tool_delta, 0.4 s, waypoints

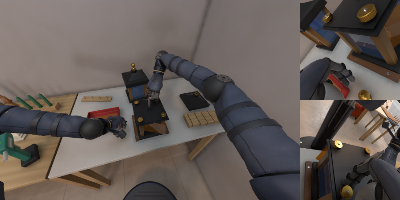R 38 414 430, -1 100 0, -37 -1 -93, 24, tips 15 27 125, 24 65 126, 6 67 126, -10 40 66, -22 39 60. L -160 515 278, 0 100 0, -26 0 -97, 40, tips 15 -20 124, 24 -74 126, 6 -74 125, -10 -40 66, -22 -39 59. Base. Head 0 45. Camera 592, 0 70 71, 100 0 0

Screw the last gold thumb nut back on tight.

R502499500501501463478t503531488i497484495m499484493r500501498l501501498 L501500500t500500500r500500500l500500500 B500500500 E500500
